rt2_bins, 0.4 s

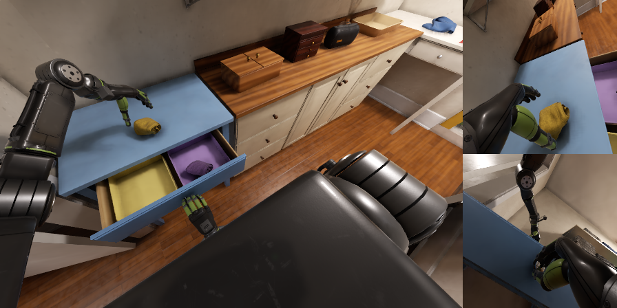R 317 19 35, 98 9 -19, 19 4 98, 3, tips 16 36 123, 23 56 125, 5 50 123, -12 52 122, -28 54 109. L 642 24 236, 0 1 -100, -53 85 0, 94, tips 15 8 124, 21 -101 125, 4 -101 125, -13 -102 122, -28 -101 104. Base. Camera 82 -37 641, 46 -29 -84, -53 -85 0

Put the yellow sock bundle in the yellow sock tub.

0 128 128 128 128 128 128 255 128 128 128 128 128 128 128 128 128 128 128 128 128 128 128 128 130 92 128 128 128 15 128 127 128 128 129 128 128 127 128 128 129 128 128 129 129 128 128 128
